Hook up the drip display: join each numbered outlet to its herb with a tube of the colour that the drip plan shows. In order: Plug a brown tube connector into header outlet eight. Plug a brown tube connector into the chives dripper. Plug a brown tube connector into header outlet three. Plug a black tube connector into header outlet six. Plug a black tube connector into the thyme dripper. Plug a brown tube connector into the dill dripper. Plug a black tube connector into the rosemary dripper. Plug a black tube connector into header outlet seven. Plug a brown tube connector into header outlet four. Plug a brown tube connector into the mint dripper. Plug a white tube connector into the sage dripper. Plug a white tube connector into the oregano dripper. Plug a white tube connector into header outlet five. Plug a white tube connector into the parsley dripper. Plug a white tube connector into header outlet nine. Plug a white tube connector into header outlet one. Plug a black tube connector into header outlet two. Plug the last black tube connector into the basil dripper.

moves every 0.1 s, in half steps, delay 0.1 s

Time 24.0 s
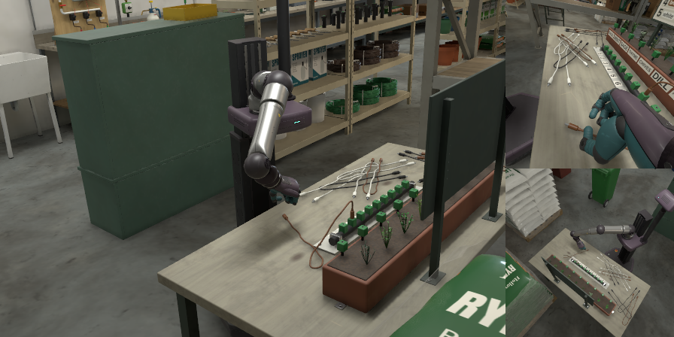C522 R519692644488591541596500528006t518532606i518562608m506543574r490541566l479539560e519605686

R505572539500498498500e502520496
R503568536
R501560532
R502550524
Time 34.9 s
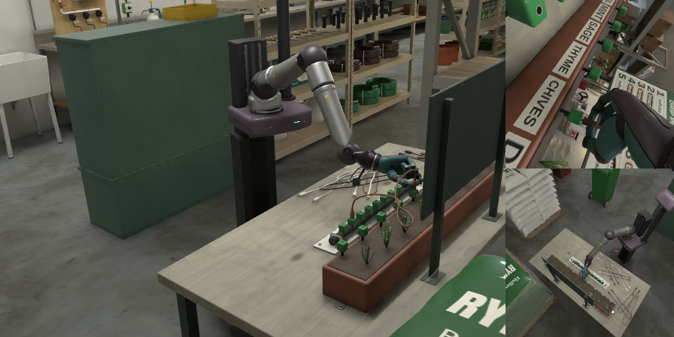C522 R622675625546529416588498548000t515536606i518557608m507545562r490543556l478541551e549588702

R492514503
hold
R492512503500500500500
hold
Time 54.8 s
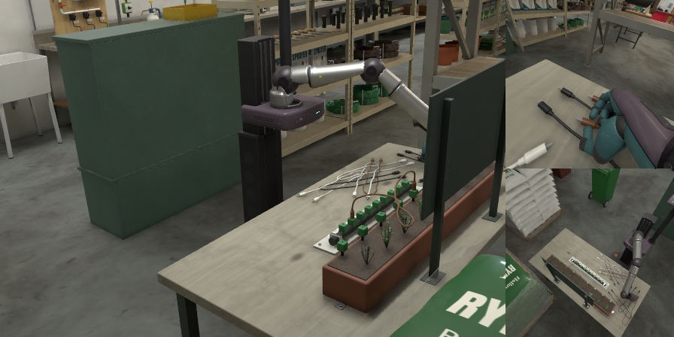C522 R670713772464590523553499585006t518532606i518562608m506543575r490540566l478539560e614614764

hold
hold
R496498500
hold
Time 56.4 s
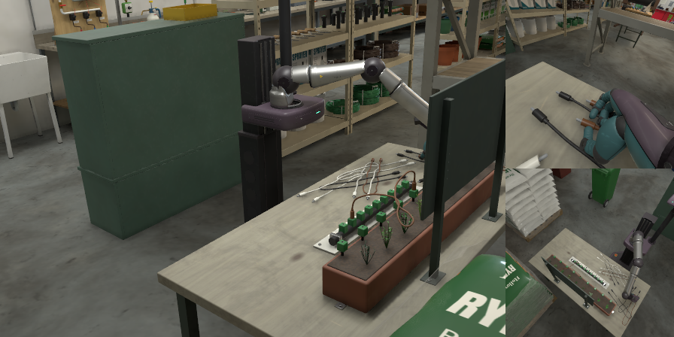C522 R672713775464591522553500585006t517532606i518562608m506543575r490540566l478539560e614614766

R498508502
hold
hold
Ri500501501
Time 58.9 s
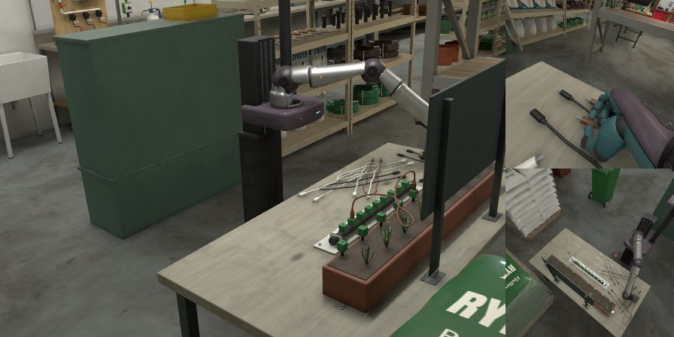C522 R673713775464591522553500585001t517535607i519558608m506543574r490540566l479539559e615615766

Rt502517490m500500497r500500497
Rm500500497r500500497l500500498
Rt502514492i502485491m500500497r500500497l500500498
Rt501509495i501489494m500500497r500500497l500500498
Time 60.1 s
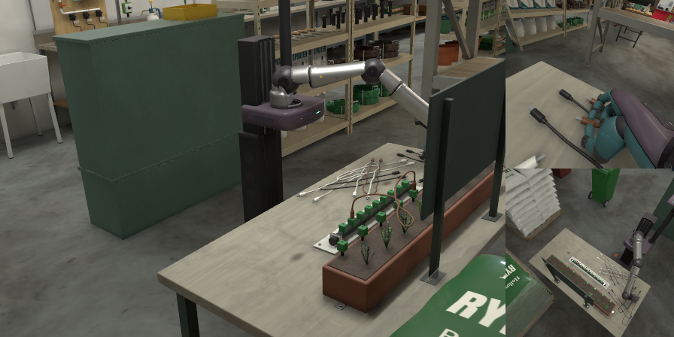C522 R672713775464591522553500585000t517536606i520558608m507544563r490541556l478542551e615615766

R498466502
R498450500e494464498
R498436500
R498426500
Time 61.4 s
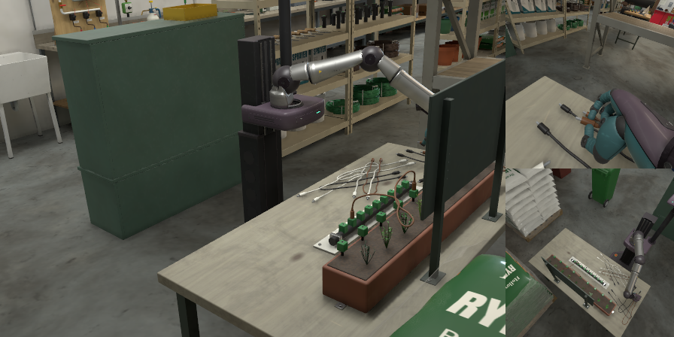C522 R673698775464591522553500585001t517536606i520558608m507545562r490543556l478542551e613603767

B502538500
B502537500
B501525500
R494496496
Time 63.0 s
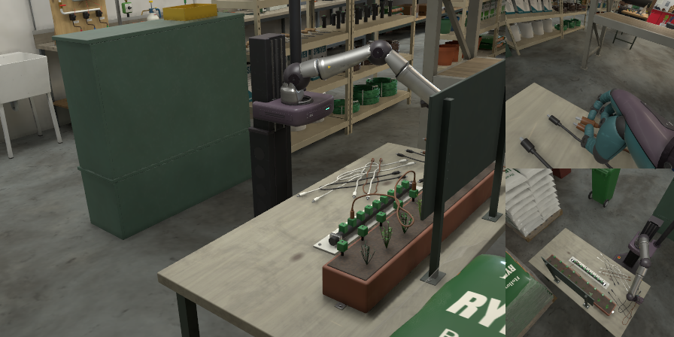C522 R676696777465591524558500582001t517536606i520558608m507545562r490543556l478542551e621596774

R429478416500544500500
R440482429500548500500e455438460
R447484439500550500500
R452484446500552500500
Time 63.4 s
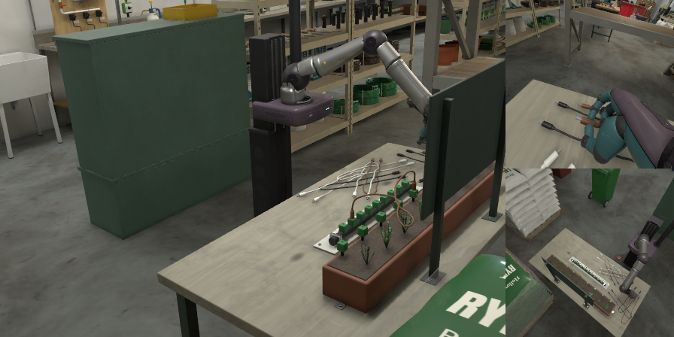C522 R667693766472591532575500567001t517536606i520558608m507545562r490543556l478542551e615588769

R456484452500552500500
R458484454500552500500
R457486456500550500500
R457486456500550500500
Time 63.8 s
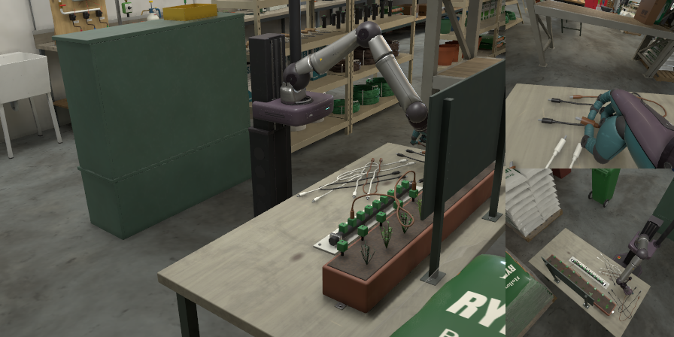C522 R661691758482590539591500542001t517536606i520558608m507545562r490543556l478542551e609579765

R457484456498550500500
R457484456498552500500
R457482456500552500500
R457484456500552500500
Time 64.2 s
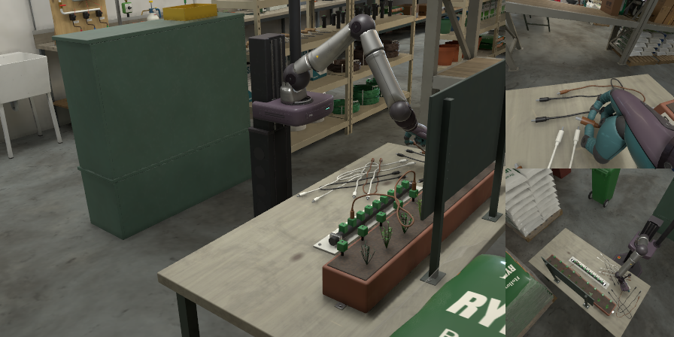C522 R655689751494591542599500515001t517536606i520558608m507545562r490543556l478542551e602572764

R457484456500552500500
R457484458500552500500
R457484458500552500500
R457484458500552500500
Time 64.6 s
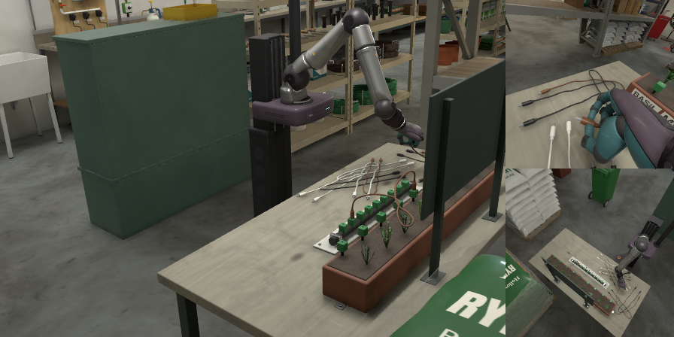C522 R649686744506591542599500485001t517536606i520558608m507545562r490543556l478542551e596566763

R457484458500552500500
R457486458500550500500
R457488460500550500500
R457488458498552500500
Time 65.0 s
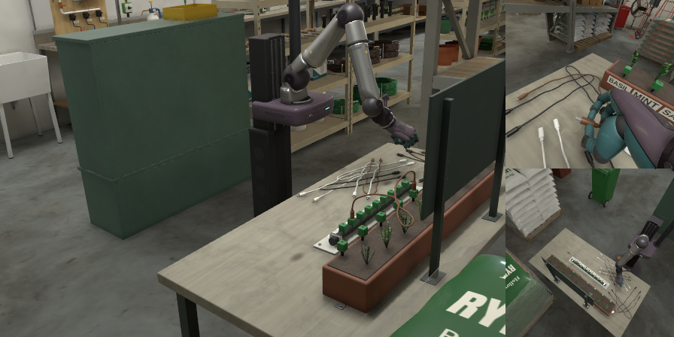C522 R643684737518590539590500457001t517536606i520558608m507545562r490543556l478542551e591561764

R457488458498552502500
R457488460500552500500
R457490460500552500500
R457490460500552500500
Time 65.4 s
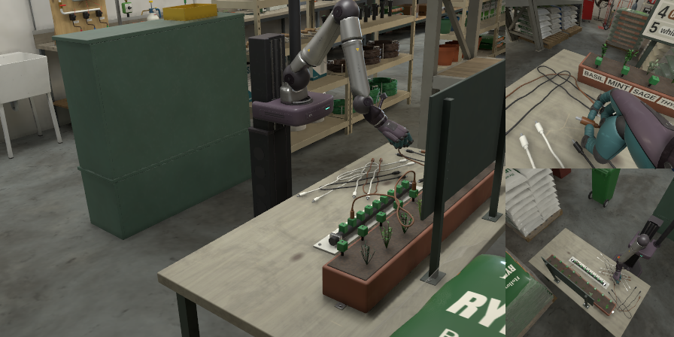C522 R636682730528591532574500433001t517536606i520558608m507545562r490543556l478542551e587558765

R455492460500552500500
R455492460500550500500
R455492460500552500500
R457494460498552500500
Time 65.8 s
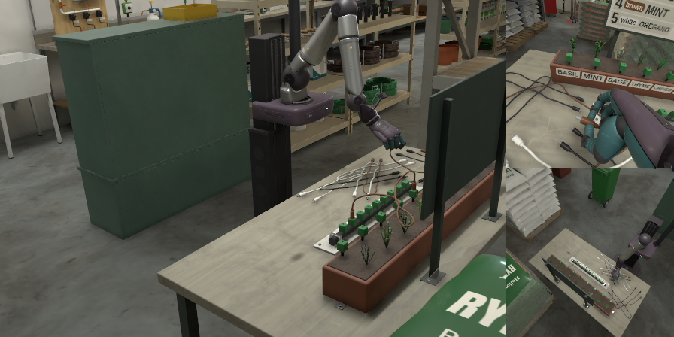C522 R629681723537590521549500413001t517536606i520558608m507545562r490543556l478542551e586555769

R457494462500552502500
R457496462500552500500
R455496460500552500500t501509496i500490495e525506536
R455498460498552500500t501508497i500491496
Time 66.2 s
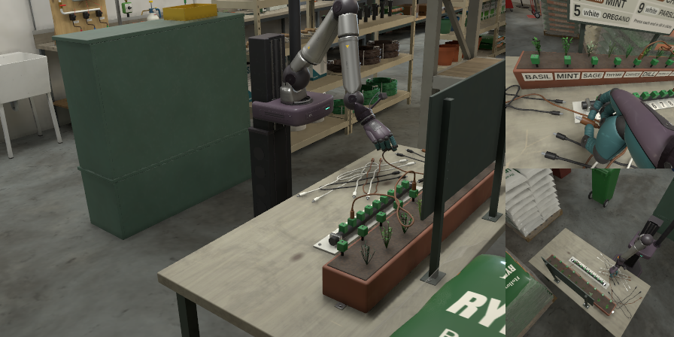C522 R623680717541590511525501403001t517536606i520558608m507545562r490543556l478542551e588555772

R457496460498552500500
R457498462500552502500t502510495i502490494
R457498462500552500500t502512494i502488493
R457498462500552500500t502513493i503488492
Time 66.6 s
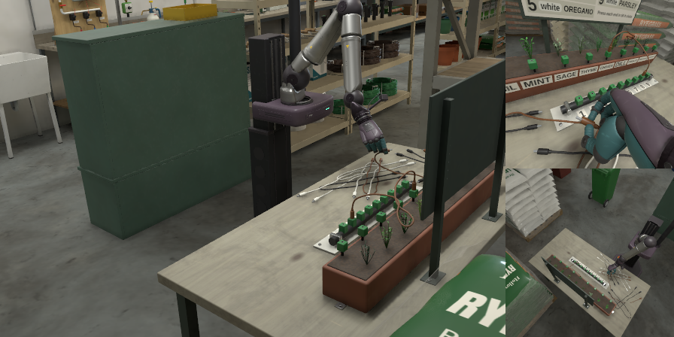C522 R616680710542591499496500400001t517535606i518557608m507545562r490543556l478542551e593557778

R457498460498552500500t502512494i503488493
R457498460500552500500t501508496i502492495
R457500460500552500500
R457500460500552502500t501509495i502491494
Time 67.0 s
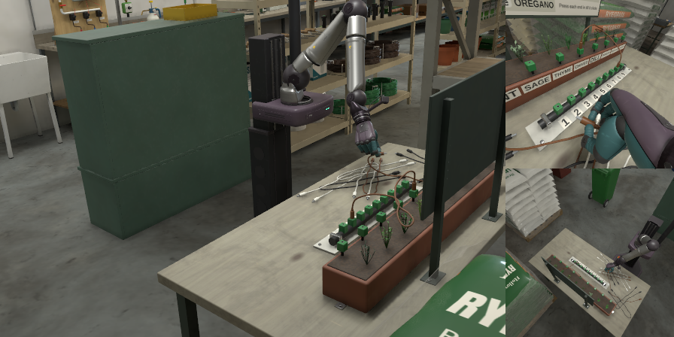C522 R609680703540590486467500406001t517535606i519557608m507545562r490543556l478542551e599560784

R457500460500552502500
R459498460498550502500
R459498460498550500500t501508496i501492495
R457498460498552500500
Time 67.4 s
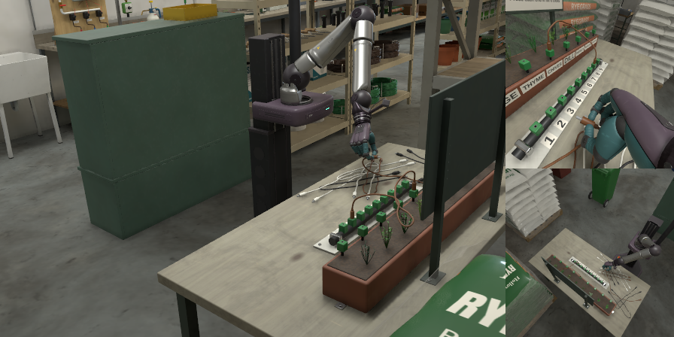C522 R603680696534591476442500419001t517535606i519557608m507545562r490543556l478542551e607567789

R457498460500552500500
R459498460500552500500
R459498460500552500500t501509495i502491494e544570502
R459500460500552500500
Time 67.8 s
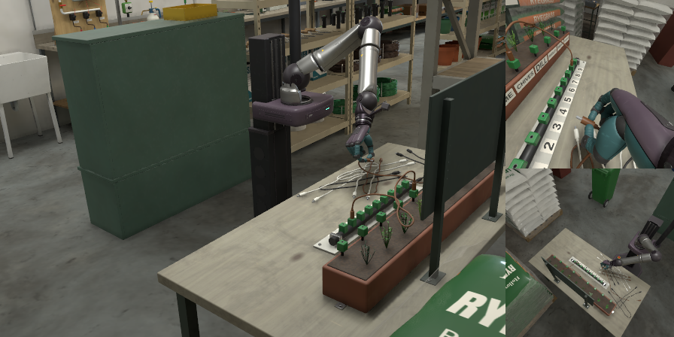C522 R596680689526591467421500439001t517535606i518557608m507545562r490543556l478542551e616578793

R457500460500552500500t501511494i502489493
R455500460500552502500t502513493i503487492
R457498460500552502500t502514492i503486491
R457498458500552500500t502516491i504484490
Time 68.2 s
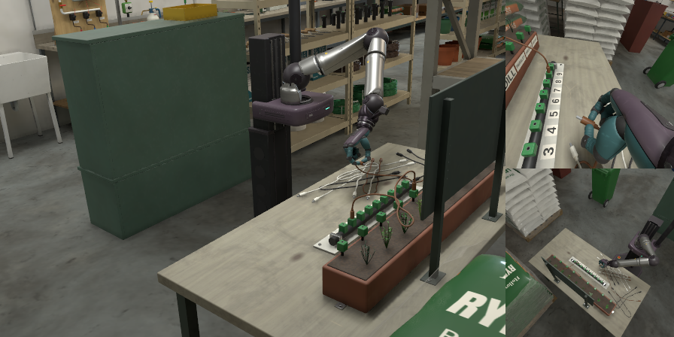C522 R589680683515591460406500465001t517535606i518557608m507545562r490543556l478542551e622589791

R457500458500552500500t502518489i504483488
R457500458500552500500
R457500458500550500500
R457498458500550500500t502517490
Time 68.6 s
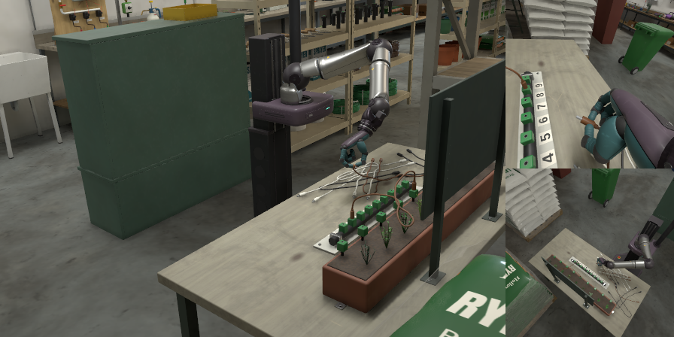C522 R582680676503591458400500494001t517536606i518557608m507545562r490543556l478542551e624599783

R457498458500550500500
R457500458500552500500
R457500458500552500500
R455500456500552500500
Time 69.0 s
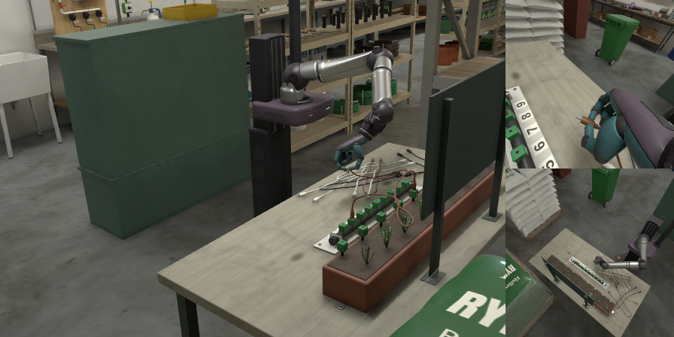C522 R575680669490591459403500522001t517536606i518557608m507545562r490543556l478542551e623606771

R454500454500550500500
R446498449500550500500
R441498443500550500500
R431498434500546500500
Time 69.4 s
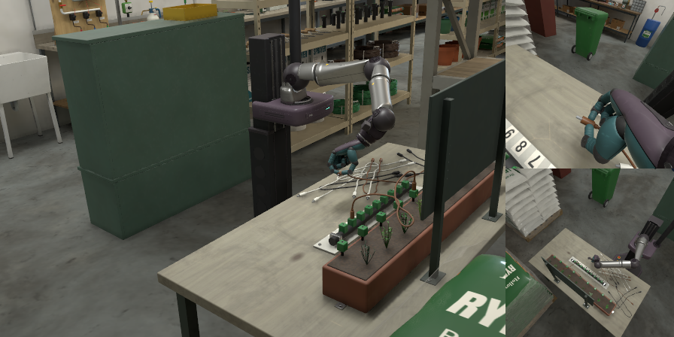C522 R566680661477590464415499552001t517536606i518557608m507545562r490543556l478542551e614613751

R428500428500540498500
R429500432500528498500
R439500443500518498500
R459498464
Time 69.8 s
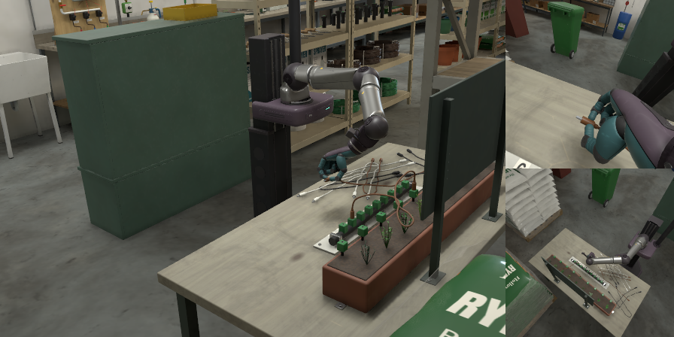C522 R555680651471591469426500567001t517536606i518557608m507545562r490543556l478542551e603616738

hold
Rt501513493i503486491
R498498500t500509496i502490494m500500499r500501499l500501499
Rt500507497i502491495
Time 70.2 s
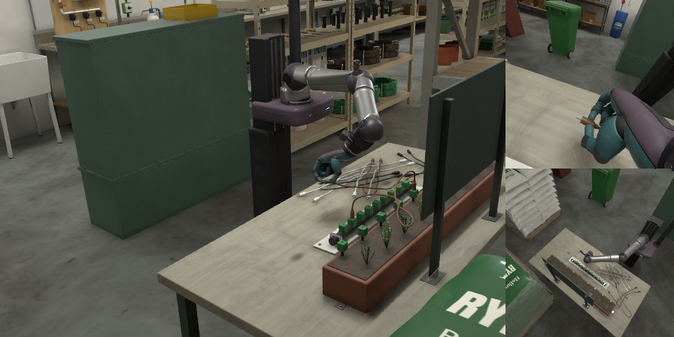C522 R552680647471591470427500569001t517536606i518557608m507545562r490543556l478542551e596618732

hold
Rt500508496m500500501l500499500
hold
R500498504
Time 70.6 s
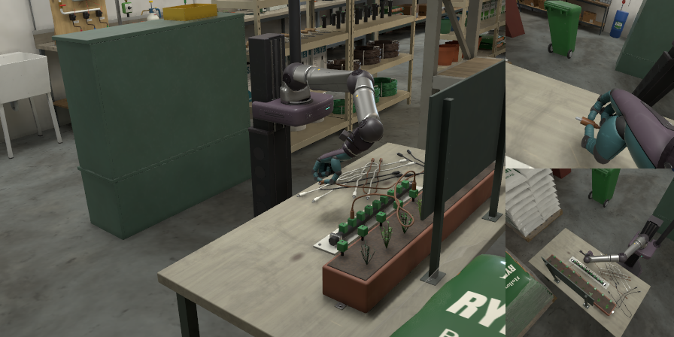C522 R552680647471591470427500569001t517535606i519557608m507545562r490543555l478542550e596618732

R513492513500492500500
R530484525500480500500
R539478533500468500500
R539478533500458500500e572474578
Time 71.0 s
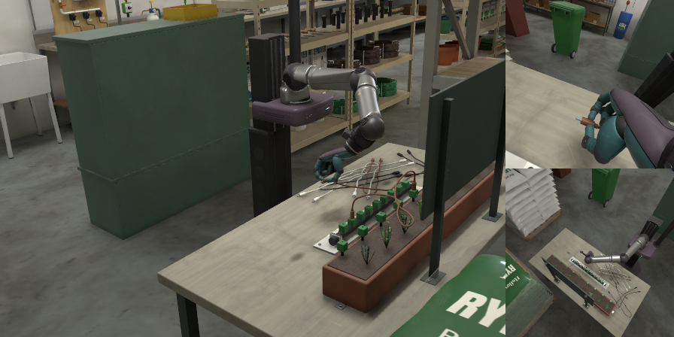C522 R555679650474591467422500562001t516535606i519557608m507545563r490543555l477542550e602615737

R532482531500452500500e566474578
R526486526500450500500e556472575
R522488522500450500500e545466568
R518490520500450502500e537464565
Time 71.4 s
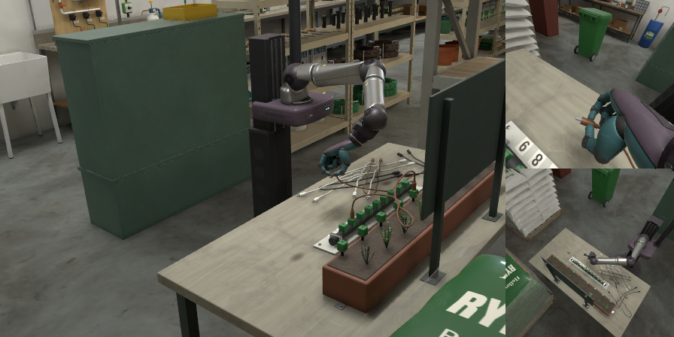C522 R560676653483591462409500542001t516535606i519557608m507545563r490543555l477542550e610611747

R518492520498448502500
R518494520498448500500
R518494520500448500500
R519494518500450500500
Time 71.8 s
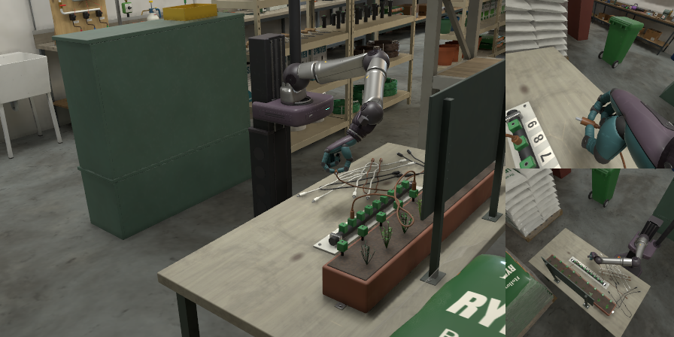C522 R564675656494591458401500514001t516535606i519557608m507545563r490543555l477542550e616605757

R519494518500450500500
R519494518500450500500
R519494518500448500500
R517494517500448500500
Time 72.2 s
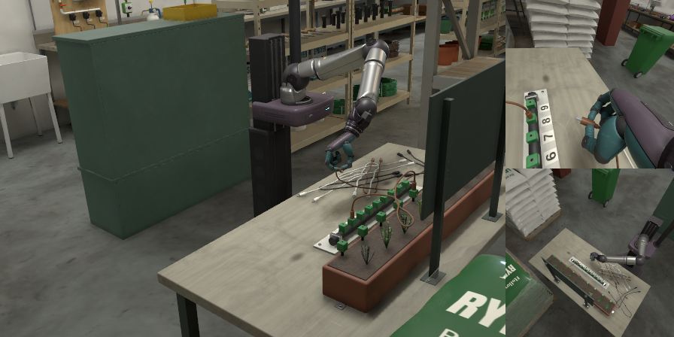C522 R568675659508591459402500482001t516535606i519557608m507545563r490543555l477542550e616593765

R517494517498448500500
R519496518498450500500
R519496518500450500500
R519496518500450500500
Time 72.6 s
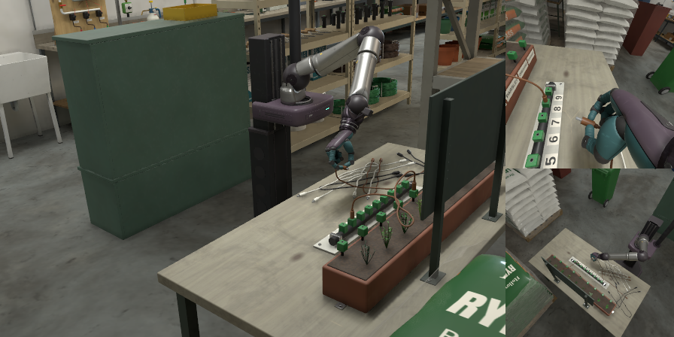C522 R572674661518591462409500458001t516535606i519557608m507545563r490543555l477542550e612584766

R517494515502450500500
R517494515502448502500
R519494516504448504500
R519494516505450506500
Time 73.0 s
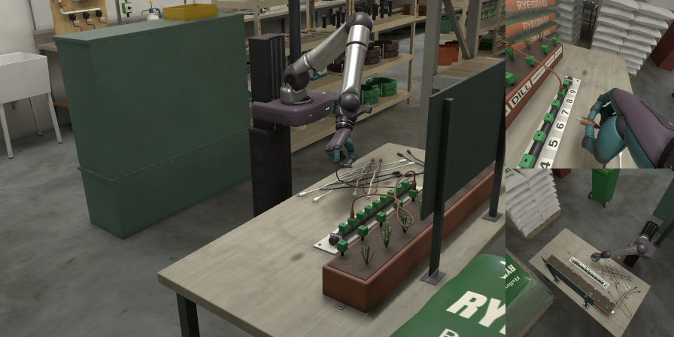C522 R575674664527591469425500434001t516535606i519557608m507545563r490543555l477542550e600570764

R521492516507450509500
R519492516507450511500
R519492514509450513500t502508496r500500501
R519492514509452515500t502509496
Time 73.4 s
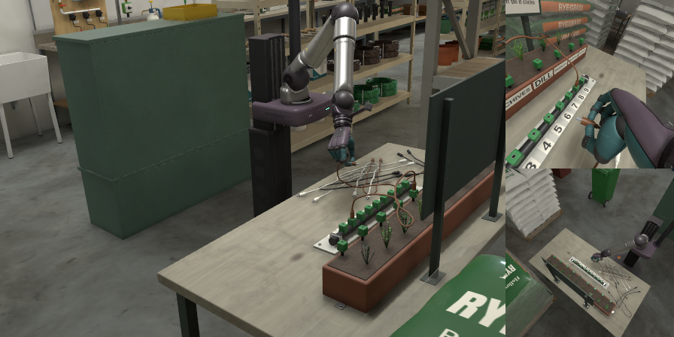C522 R579673667529594483450499414001t516535606i519557608m507545563r490543555l477542550e582559759

R519492514509454517500t501508496
R519494516506454519500
R519494516504454520500
R519494516504454520500
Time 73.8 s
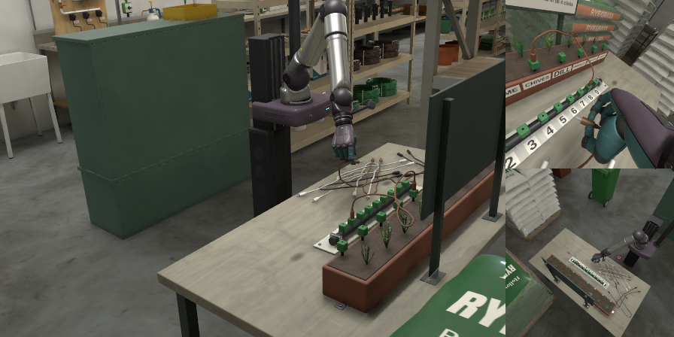C522 R582672670523597492471500404001t517535606i519557608m507545563r490543556l478542550e575556757

R519494514504454520500
R519494514502454520500
R519494516500452522500
R519494516498454522500
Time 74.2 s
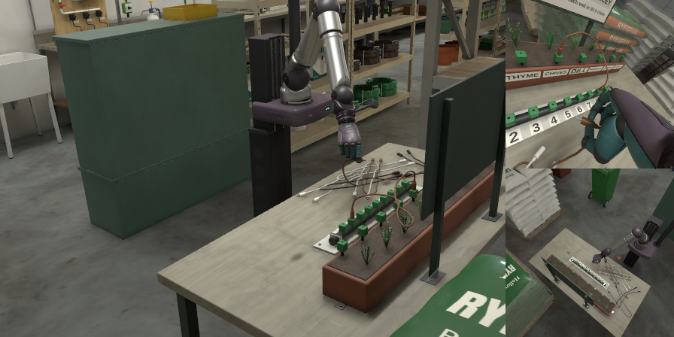C522 R585672672512599499496500400001t517535606i519557608m507545563r490543556l478542550e568553756

R519494516496454522500
R521496516496454520500
R521496516494454520500
R521496516494454520500
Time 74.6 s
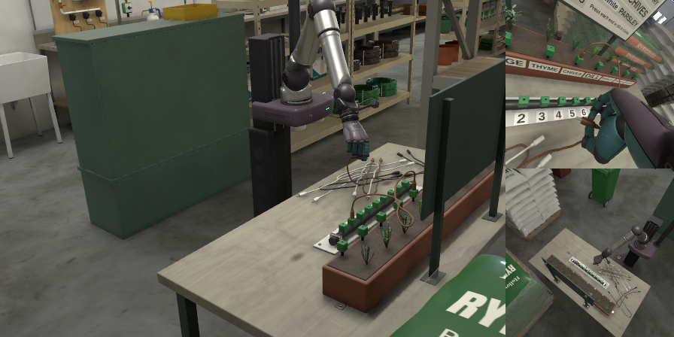C522 R588671674500600499523499403001t517535606i519557608m507545563r490543556l478542550e564552756

R521494516492454519500
R519494516490454519500
R521494516488452519500
R519494516489454517500
